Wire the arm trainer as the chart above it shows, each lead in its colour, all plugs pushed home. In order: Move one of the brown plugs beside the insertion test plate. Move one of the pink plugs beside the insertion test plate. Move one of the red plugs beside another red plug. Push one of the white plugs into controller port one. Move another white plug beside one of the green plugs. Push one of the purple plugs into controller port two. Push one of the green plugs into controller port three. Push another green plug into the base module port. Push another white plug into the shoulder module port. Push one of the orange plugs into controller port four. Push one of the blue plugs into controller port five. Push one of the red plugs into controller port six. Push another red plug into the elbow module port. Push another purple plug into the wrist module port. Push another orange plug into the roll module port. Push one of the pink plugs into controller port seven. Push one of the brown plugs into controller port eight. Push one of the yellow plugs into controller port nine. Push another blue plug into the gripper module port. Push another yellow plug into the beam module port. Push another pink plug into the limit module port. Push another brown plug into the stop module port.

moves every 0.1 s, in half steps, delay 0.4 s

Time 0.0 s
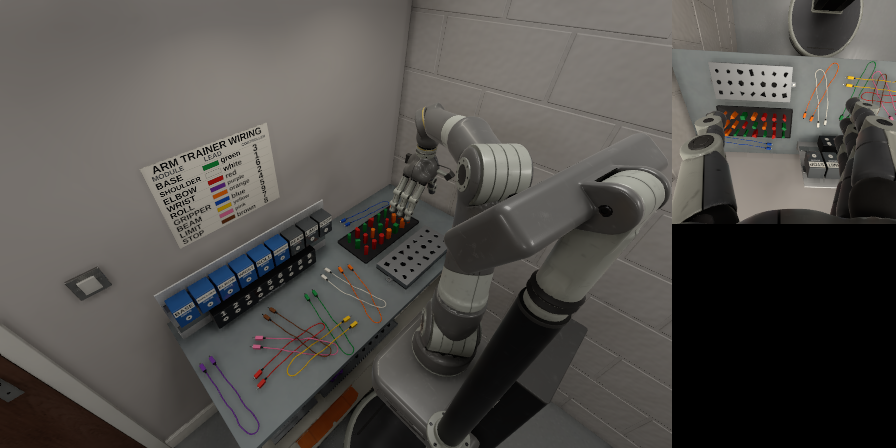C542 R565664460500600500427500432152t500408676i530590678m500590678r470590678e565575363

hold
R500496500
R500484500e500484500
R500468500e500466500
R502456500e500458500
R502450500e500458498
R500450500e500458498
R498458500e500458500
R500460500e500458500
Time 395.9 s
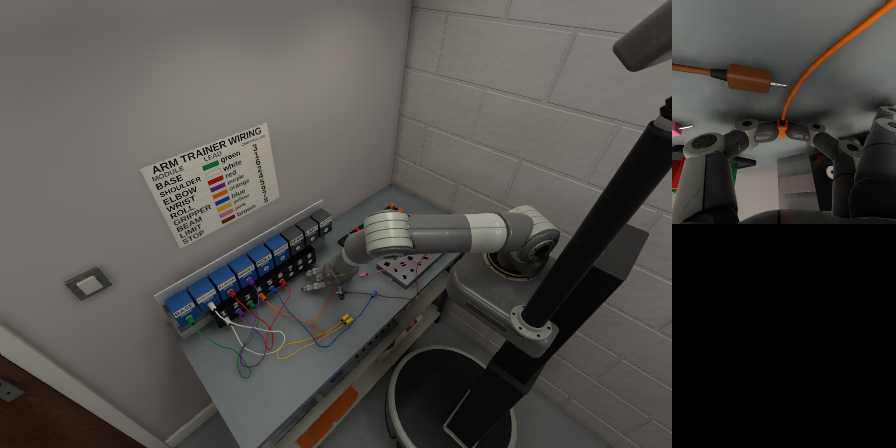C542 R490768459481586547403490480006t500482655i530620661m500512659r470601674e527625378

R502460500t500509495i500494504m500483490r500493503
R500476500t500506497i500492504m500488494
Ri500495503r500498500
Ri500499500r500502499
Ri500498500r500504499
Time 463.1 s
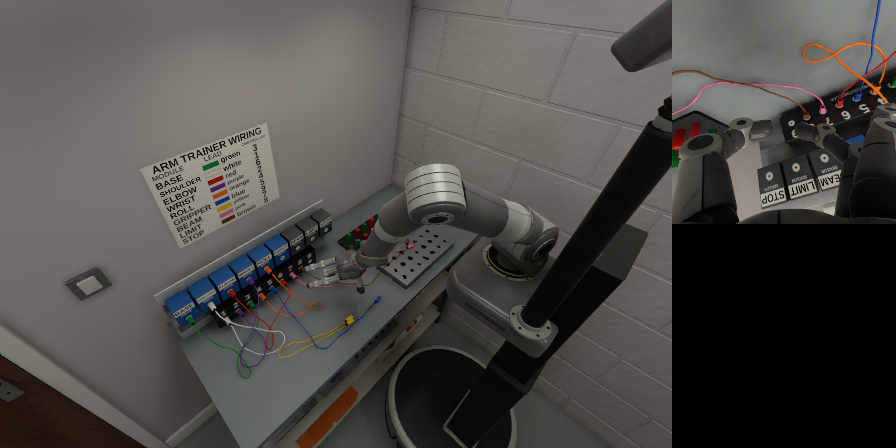C542 R498733437460583540410474465026t500474658i530620661m500524660r470623659e544590369

R575512449502536484500i500503497
R573524448500536482500i500503497
R573540450498534482500i500504496
R566556457496530484500
R556568462496528486500i500506495
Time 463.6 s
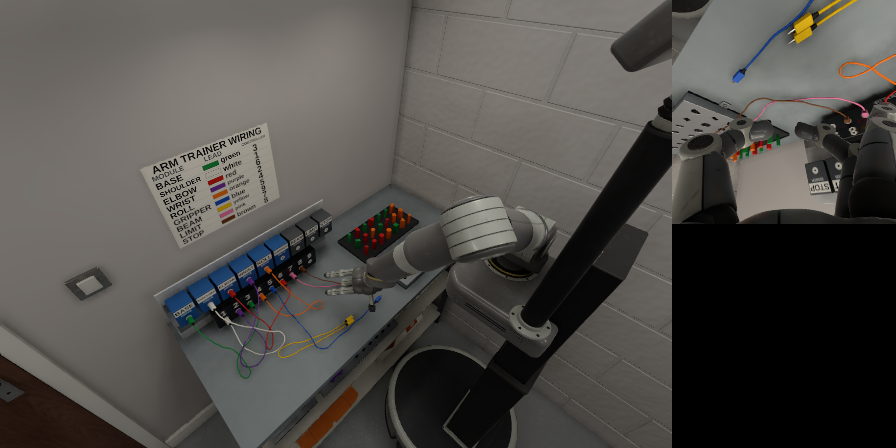C542 R519733423487586550401487496026t500474658i530617664m500524660r470623659e557591345

R539560472497522490500
R524546481497514494500
R513526493498508496500i500505496
Ri500505496
R500500500i500505496
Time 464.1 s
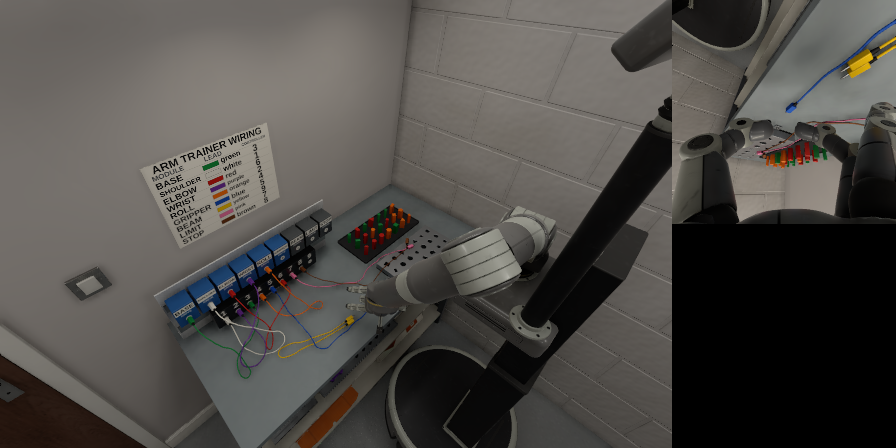C542 R537747411513586549403501525026t500474658i530616664m500524660r470623659e558601336

Ri500504496
hold
hold
hold
R500500500
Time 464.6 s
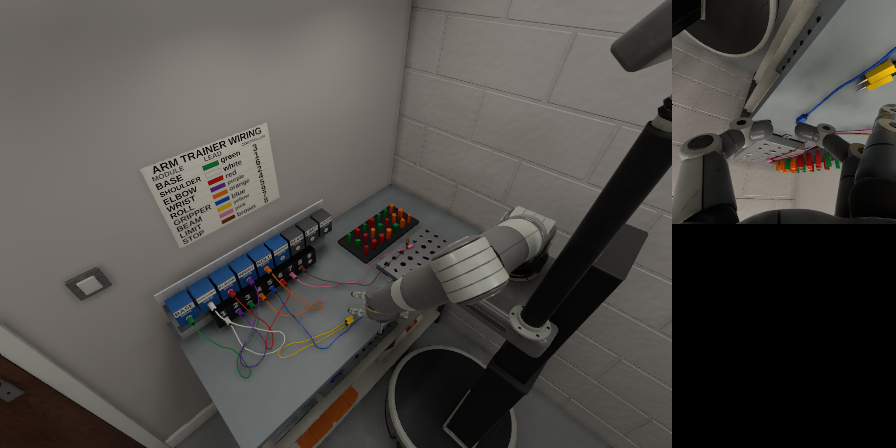C542 R540751409517587547404503529026t500474658i530622659m500524660r470623659e555606336

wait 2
R500514498
R500528498
R500534498
R498532498
R500526500
R500518502
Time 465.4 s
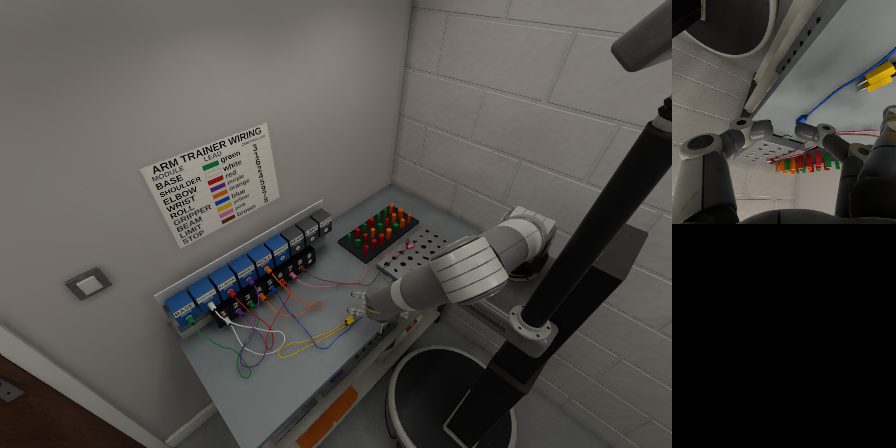C542 R540753409517587547404503529026t500474658i530624657m500524660r470623659e554606336

R505508508
R509502513
R514500519
R512500521
R511498523
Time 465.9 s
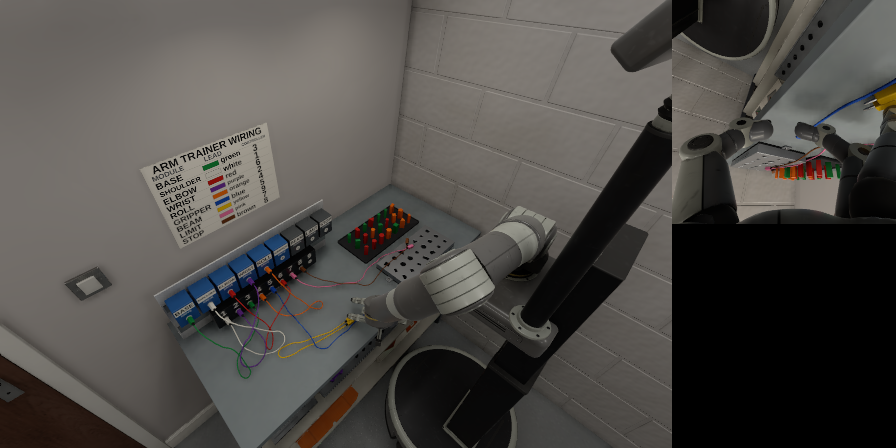C542 R539760409517587547404503529026t500474658i530624657m500524660r470623659e551613336

R511498523
R511500523
R509500523
R506500521
R506498517
